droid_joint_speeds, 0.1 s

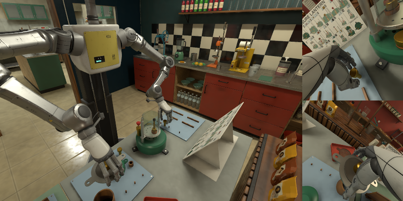R joints 76 73 -124 111 3 -36 119, 606 -346 197, 4 1 -100, 100 0 4, 104, tips 10 -4 135, 33 118 128, 7 124 127, -23 116 125. L joints 30 52 -85 114 -5 -65 98, 483 196 59, 0 0 -100, -100 0 0, 39, tips 14 -23 134, 26 -78 135, 7 -78 136, -11 -43 72. Torso joints 890. Base. Camera 980 -506 700, -59 65 -48, 74 67 0

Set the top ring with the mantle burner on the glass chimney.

[0.33, -0.20, -0.07, 0.54, 0.32, -0.60, 0.02, 0.10, 0.000, 0.000, 0.000, 0.000, 0.000, 0.000, 0.000, 0.000, 0.000, 0.000, 0.000, 0.000, -0.01, -0.01, 0.00, -0.02, -0.01, 0.01, 0.00, 0.63, 0.000, 0.000, 0.000, 0.000, 0.000, 0.000, 0.000, 0.000, 0.000, 0.000, 0.000, 0.000, 0.006, 0.000, 0.000, 0.00]
